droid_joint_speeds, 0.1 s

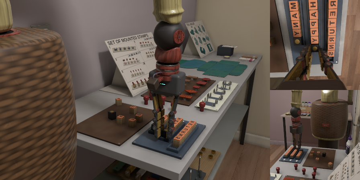R joints 23 34 45 93 2 8 -29, 450 -180 37, 1 0 -100, 5 -100 0, 19. Torso joints 419. Camera -181 -488 395, 79 52 -32, 55 -84 1

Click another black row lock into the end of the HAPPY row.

[0.00, 0.06, 0.00, -0.05, -0.01, -0.01, 0.01, 0.93, -0.001]
